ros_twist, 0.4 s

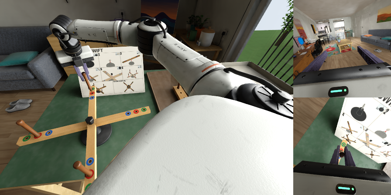R 676 -300 191, 30 -12 -95, -39 -92 0, 18. L 2 657 388, 90 42 -7, 43 -91 0, 128. Base. Head -55 44. Camera 117 -67 538, 41 -59 -69, -82 -57 0

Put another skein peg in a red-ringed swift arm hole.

right_twist: {linear: {x: 0.005, y: 0.003, z: -0.008}, angular: {x: 0.01, y: 0.00, z: 0.02}}
right_gripper: {position: 0.017}
left_twist: {linear: {x: 0.000, y: 0.000, z: 0.000}, angular: {x: 0.00, y: 0.00, z: 0.00}}
left_gripper: {position: 0.128}
cmd_vel: {linear: {x: 0.000, y: 0.000}, angular: {z: 0.000}}
head: {pan: 0.00, tilt: 0.00}
